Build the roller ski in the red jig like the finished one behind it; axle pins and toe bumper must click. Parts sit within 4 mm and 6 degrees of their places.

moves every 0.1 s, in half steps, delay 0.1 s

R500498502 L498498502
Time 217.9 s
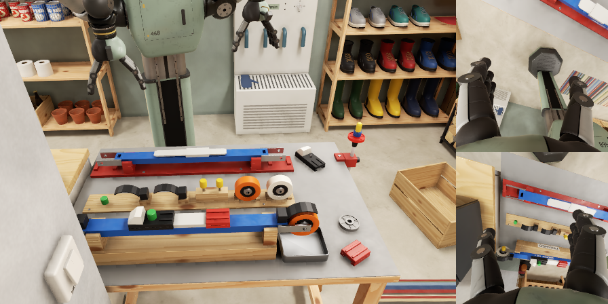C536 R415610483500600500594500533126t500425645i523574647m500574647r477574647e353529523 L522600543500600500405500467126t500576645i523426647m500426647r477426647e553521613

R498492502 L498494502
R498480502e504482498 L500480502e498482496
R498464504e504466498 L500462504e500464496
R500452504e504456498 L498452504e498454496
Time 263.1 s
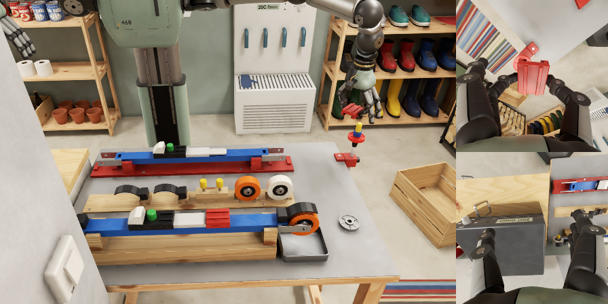C536 R344580477499600500600501505126t500425645i523574647m500574647r477574647e316502548 L601641499499600500438500579041t500531644i523422645m500472646r477422645e559557558

L432510494500574500500e507494522
L432510496500574500500
L434510498500574502500
L434508498500574502500
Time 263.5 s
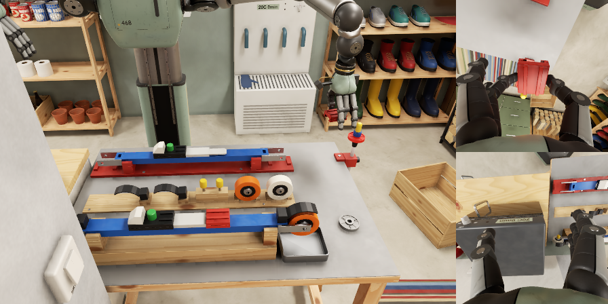C536 R344580476499600501600501504126t500425645i523574647m500574647r477574647e317503548 L586644497500600500491500600041t500531644i523422645m500472646r477422645e561557564

L434510498500576502500
L434510496500576500500
L434510494500574500500e498494496
L434510494500574502500e496492490
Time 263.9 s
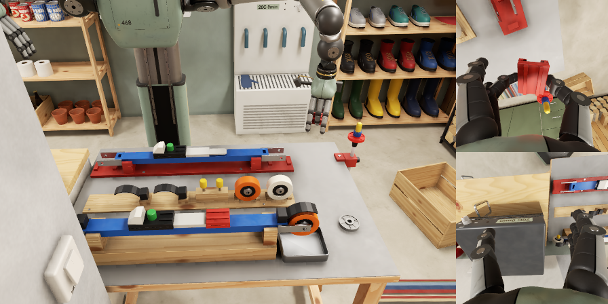C536 R344580476499600500600501505126t500425645i523574647m500574647r477574647e317503548 L572647496500600500547500588041t500531644i523422645m500472646r477422645e561557565

L434510496500574502500e496492490
L434510498500574500500e496494490
L434508496498576500500e494492486
L432510496500576502500e493494480
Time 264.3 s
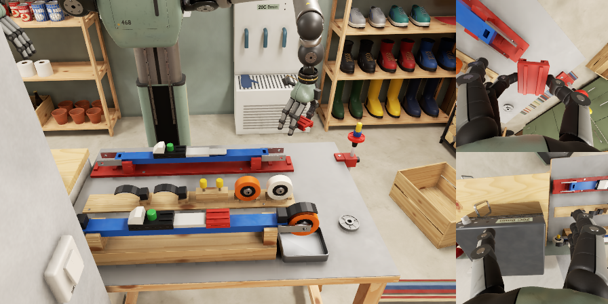C536 R344580476499600500600501505126t500425645i523574647m500574647r477574647e317502548 L558650495500600500587500549041t500531644i523422645m500472646r477422645e560555564

L432510496500576502500e493500478
L434510494500574500500e493504476
L436510494500574500500e489500470
L436510496500574502500e487492470
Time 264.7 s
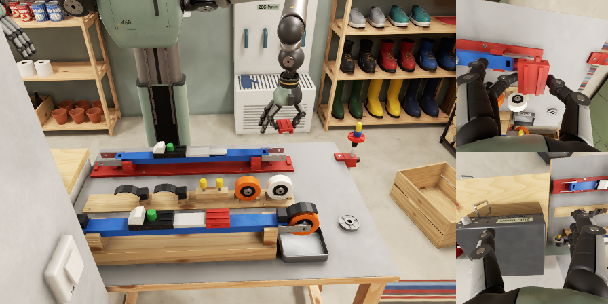C536 R344580476499600500600501505126t500425645i523574647m500574647r477574647e316502548 L543653493500600500600500494041t500531644i523422645m500472646r477422645e559555559

L434510496500576502500e485488468
L434510496500574500500e485496466
L434512496500576500500e483504461
L434512496500576502500
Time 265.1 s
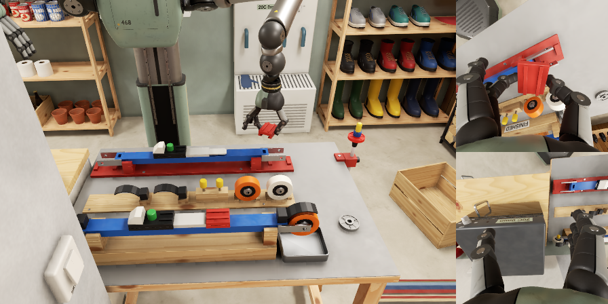C536 R344580476499600500600501505126t500425645i523574647m500574647r477574647e316502548 L529655492500600500581500441041t500531644i523422645m500472646r477422645e556555552

L434510496500576502500
L436510494498574500500
L436512494498572500500
L440514496500568502500e475512459
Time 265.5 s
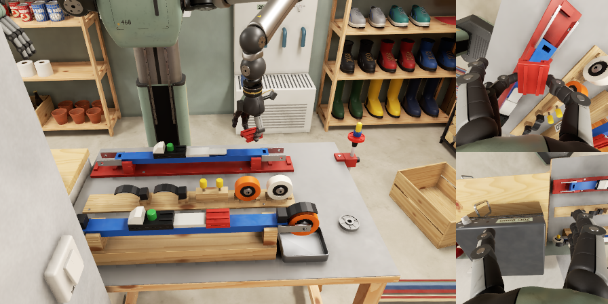C536 R344580476499600500600501505126t500425645i523574647m500574647r477574647e316502548 L515658490500600500535500406041t500531644i523422645m500472646r477422645e551554544

L458522499500548502500
L478530501500526500500
L492524502500510500500
L498516502
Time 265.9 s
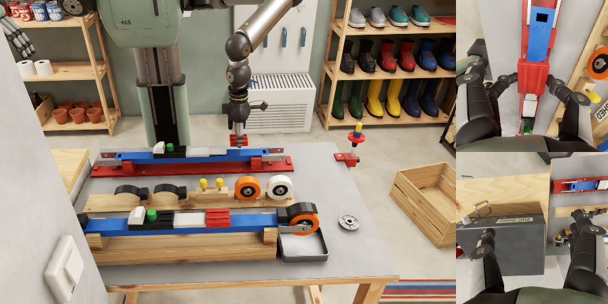C536 R344580476499600500600501505126t500425645i523574647m500574647r477574647e316502548 L507664489500600500505500400041t500531644i523422645m500472646r477422645e548557539

L500506502
hold
hold
L500500502
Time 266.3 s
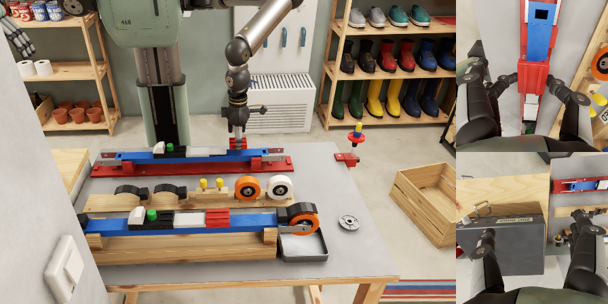C536 R344580476499600500600501505126t500425645i523574647m500574647r477574647e316502548 L507665489500600500504500400041t500531644i523422645m500472646r477422645e548557539

hold
L500498502
hold
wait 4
L502498500
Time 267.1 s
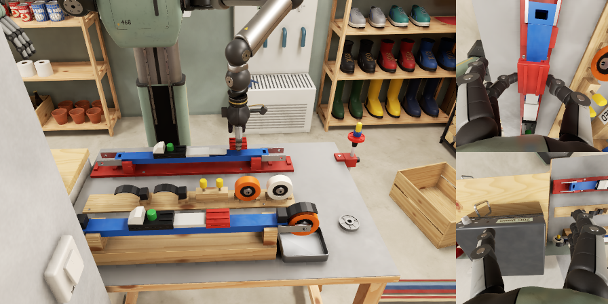C536 R344580476499600500600501505126t500425645i523574647m500574647r477574647e316502548 L507666489500600500504500400041t500531644i523422645m500472646r477422645e548558539

L504498500
hold
hold
hold
L496512498498500498500
